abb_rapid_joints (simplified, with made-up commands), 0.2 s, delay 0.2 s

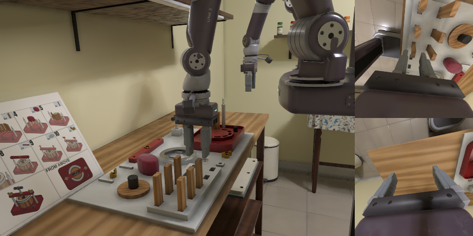R joints 43 23 21 108 0 29 -43, 323 -433 1029, 0 0 -100, 0 100 0, 94. L joints 30 17 37 113 0 13 -119, 316 333 975, 0 0 -100, 100 0 0, 32. Torso joints 815. Base. Camera 80 936 1222, 42 -88 -24, -91 -42 -5
T_ROB_R: MoveAbsJ [42.9,23.4,20.5,107.7,-0.1,28.5,-42.8], v10, fine, tool0;
T_ROB_R: g_MoveTo 94.0;
T_ROB_L: MoveAbsJ [29.5,17.4,36.8,112.8,-0.3,12.8,-119.4], v10, fine, tool0;
T_ROB_L: g_MoveTo 31.7;
Set_torso [815.0];
Set_base [0.0,0.0,0.0];

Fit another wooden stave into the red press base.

T_ROB_L: MoveAbsJ [29.3,18.8,38.1,112.2,-1.6,10.1,-117.5], v40, fine, tool0;
Set_base [0.1,-0.1,0.0];
